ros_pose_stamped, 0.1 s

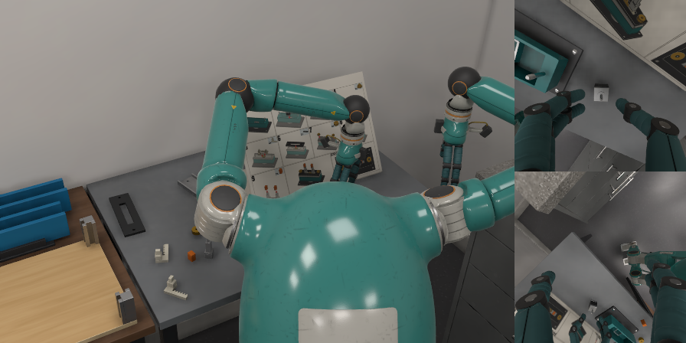R 337 -313 188, -1 0 -100, -98 18 1, 126, tips 0 -75 146, 12 74 147, -12 74 147. L 419 -85 75, 1 1 -100, 82 -58 0, 44, tips 0 31 145, 12 -30 146, -12 -30 146. Base. Camera -916 174 1060, 82 -1 -57, -2 -100 0
right_pose: {position: {x: 0.3365, y: -0.3133, z: 0.1876}, orientation: {x: 0.642, y: -0.767, z: -0.002, w: 0.002}}
right_gripper: {position: 0.1261}
right_thumb: {thumb_x: 0.0000, thumb_y: -0.0749, thumb_z: 0.1456}
right_index: {index_x: 0.0115, index_y: 0.0737, index_z: 0.1467}
right_middle: {middle_x: -0.0115, middle_y: 0.0736, middle_z: 0.1467}
left_pose: {position: {x: 0.4191, y: -0.0854, z: 0.0750}, orientation: {x: -0.889, y: -0.459, z: -0.005, w: 0.003}}
left_gripper: {position: 0.0435}
left_thumb: {thumb_x: 0.0000, thumb_y: 0.0311, thumb_z: 0.1452}
left_index: {index_x: 0.0115, index_y: -0.0295, index_z: 0.1465}
left_middle: {middle_x: -0.0115, middle_y: -0.0295, middle_z: 0.1465}
base: {forward: 0.0000, left: 0.0000, turn_left: 0.000}

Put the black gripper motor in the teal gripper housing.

right_pose: {position: {x: 0.3366, y: -0.3136, z: 0.1875}, orientation: {x: 0.642, y: -0.767, z: -0.002, w: 0.002}}
right_index: {index_x: 0.0115, index_y: 0.0736, index_z: 0.1468}
left_pose: {position: {x: 0.4188, y: -0.0855, z: 0.0749}, orientation: {x: -0.889, y: -0.459, z: -0.003, w: -0.001}}
left_gripper: {position: 0.0433}
left_thumb: {thumb_x: 0.0000, thumb_y: 0.0314, thumb_z: 0.1453}
left_index: {index_x: 0.0115, index_y: -0.0295, index_z: 0.1461}
left_middle: {middle_x: -0.0115, middle_y: -0.0295, middle_z: 0.1461}
base: {forward: 0.0000, left: -0.0001, turn_left: 0.000}
